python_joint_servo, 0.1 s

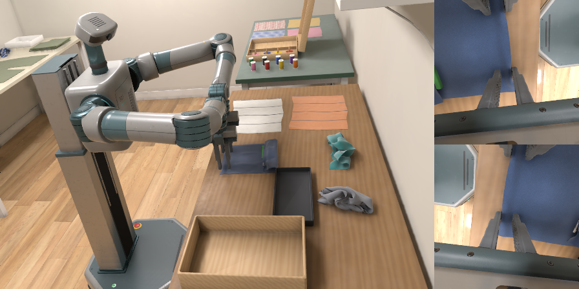R joints 97 27 -106 120 88 -75 2, 488 -81 13, 1 0 -100, 100 1 1, 25. L joints 96 22 -106 118 88 -75 5, 489 44 13, 1 0 -100, -100 -1 -1, 24. Torso joints 606. Base. Camera 711 -1421 895, -15 85 -50, 99 10 -13
right.servo_j([1.690, 0.476, -1.858, 2.099, 1.534, -1.315, 0.032])
right.gripper.move(0.025)
left.servo_j([1.684, 0.389, -1.845, 2.052, 1.544, -1.314, 0.094])
left.gripper.move(0.024)
torso.move(0.606)
base.move(0.000, 0.000, 0.000)

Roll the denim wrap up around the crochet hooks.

right.servo_j([1.683, 0.475, -1.862, 2.086, 1.538, -1.315, 0.019])
right.gripper.move(0.021)
left.servo_j([1.677, 0.391, -1.846, 2.042, 1.548, -1.309, 0.082])
left.gripper.move(0.020)
torso.move(0.605)
